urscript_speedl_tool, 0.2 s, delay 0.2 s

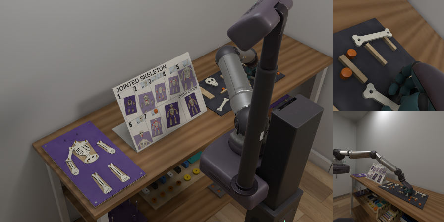R 448 1358 1794, 0 100 -1, 60 1 80, 9, tips 18 29 107, 18 64 108, 6 43 74, -10 40 66, -21 39 60. Base. Camera 1364, 0 66 75, 100 0 0

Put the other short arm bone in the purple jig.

speedl(in_tool([-0.001, -0.009, 0.001, 0.00, 0.00, 0.00]), a=5)
rq_move(230)
set_thumb([0.000, 0.000, 0.000])
set_index([0.000, 0.000, 0.000])
set_middle([0.000, 0.000, 0.000])
set_ring([0.000, 0.000, 0.000])
set_little([0.000, 0.000, 0.000])
set_base([0.000, 0.000, 0.00])
